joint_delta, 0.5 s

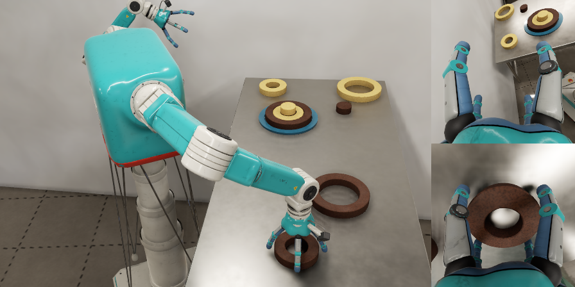R joints 33 104 -69 107 94 -52 -141, 291 -569 22, -1 -1 -100, -90 44 1, 126, tips 0 -73 123, 73 0 123, 0 73 123, -73 0 123. L joints -25 52 63 141 -86 79 -72, 293 449 290, 79 -28 -55, -14 -95 29, 126, tips 0 73 123, 73 0 123, 0 -73 123, -73 0 123. Torso joints 496. Base. Camera -131 -1313 962, 23 79 -57, 94 -33 -7

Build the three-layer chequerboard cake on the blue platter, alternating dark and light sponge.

R500500500500500500500491t500508499i490500500m500492501r508500501 B500500500
